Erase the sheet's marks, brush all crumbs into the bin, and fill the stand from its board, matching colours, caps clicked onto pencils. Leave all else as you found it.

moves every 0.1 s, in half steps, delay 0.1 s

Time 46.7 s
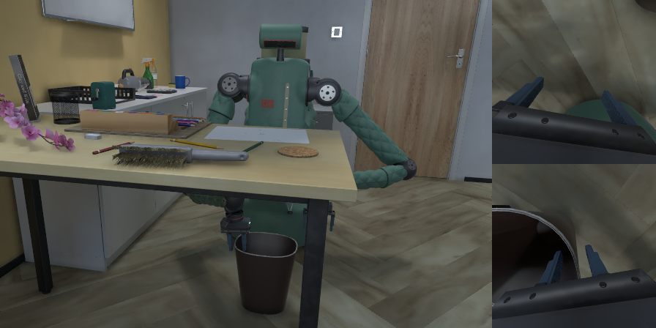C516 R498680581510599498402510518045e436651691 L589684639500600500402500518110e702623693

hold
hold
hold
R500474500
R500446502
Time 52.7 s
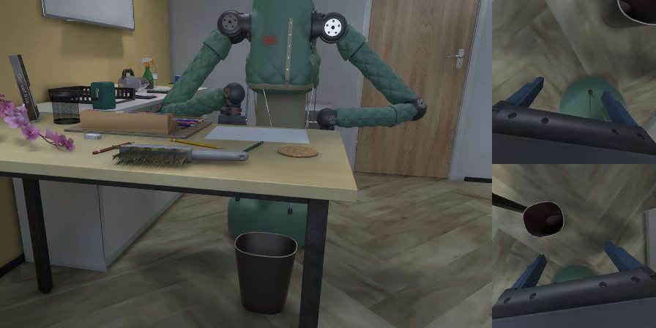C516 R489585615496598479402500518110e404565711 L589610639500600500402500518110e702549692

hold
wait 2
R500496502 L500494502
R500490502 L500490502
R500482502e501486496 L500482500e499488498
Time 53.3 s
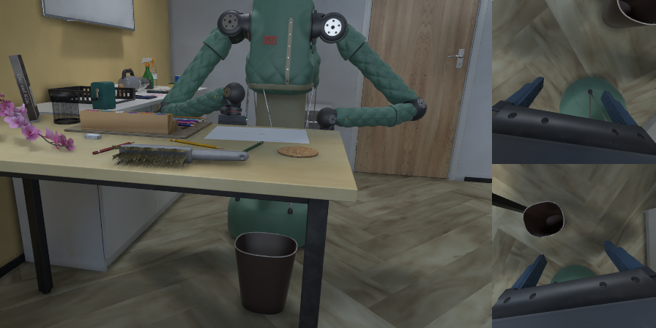C516 R489584615496598479402500518110e404565711 L589610639500600500402500518110e702549692

R498474501e500474498 L500474500e497476497
R498464501e500464498 L500464502e496466499
R500460502e502462499 L499458504e496464499
R500448502e503456495 L498448501e499458498
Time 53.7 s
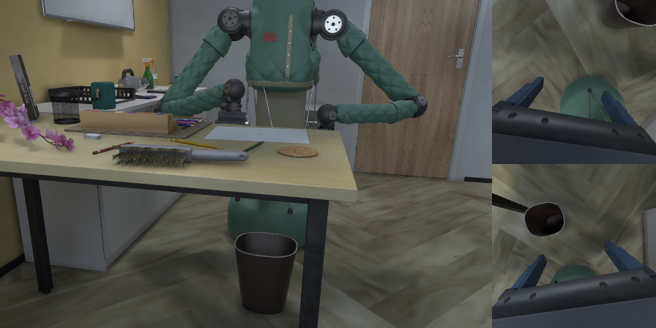C516 R488579615496598479402500518110e403558711 L589604639500600500402500518110e702542692

R500442502e502454492 L498442500e499454496
R500446502e501456494 L500446500e499456496
R500448500e501456494 L500448502e499456496
R500452500e503456497 L500452502e499458498
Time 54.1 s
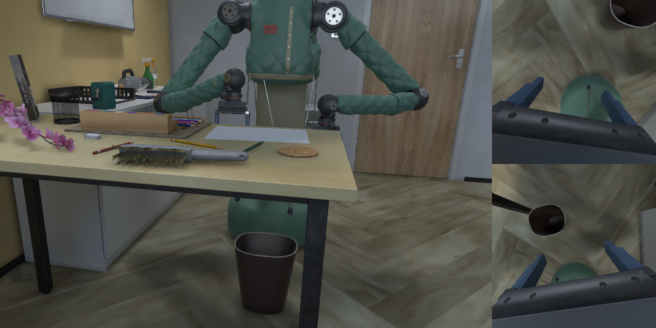C516 R489568615496598479402500518110e404549710 L589594639500600500402500518110e702533692

R500454502e503456497 L500454502e497460497
R500456502e502456499 L500456500e496458499
R498454501e500454498 L500456502e497458497
R498454501e500456498 L498454501e497458497
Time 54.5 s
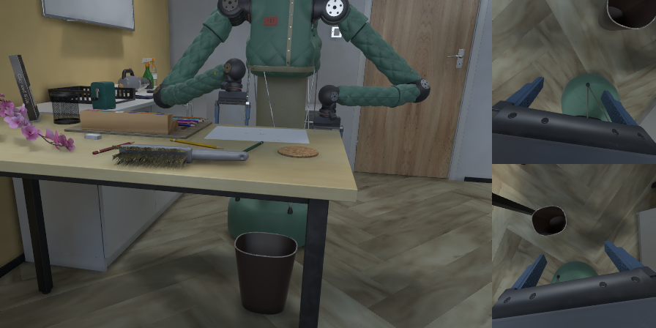C516 R489559615496598479402500518110e404540710 L589585639500600500402500518110e702524692

R500454502e500456498 L498452501e497458497
R500452502e503456497 L500450502e497456497
R500454502e503456497 L500454502e499458498
R500450502e501456496 L500452502e499458498
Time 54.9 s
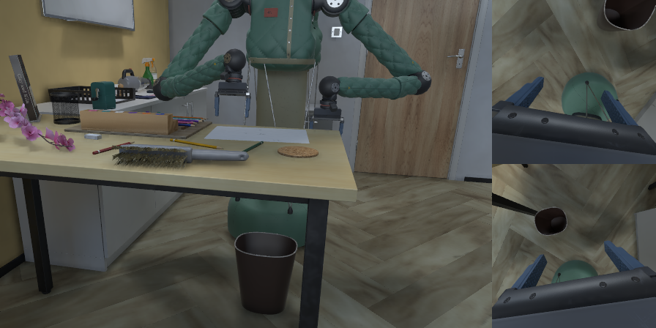C516 R489550615496598479402500518110e404531710 L589575639500600500402500518110e702515692

R500452502e501456496 L500454502e497458497
R498454501e500456498 L500454502e497458497
R498454501e502456499 L500454502e497458497
R500454502e502456499 L498454501e497458497
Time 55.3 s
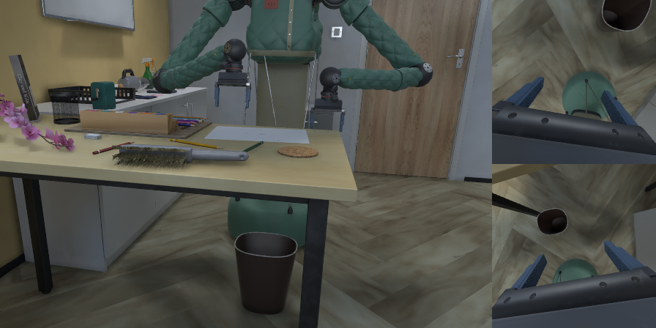C516 R489542615496598479402500518110e404524710 L589568639500600500402500518110e703508692

R500454502e503456497 L500452502e497458497
R500454502e501456496 L500454502e497460497
R498454501e501456496 L500452502e497460497
R500454502e501456496 L498454501e497460497
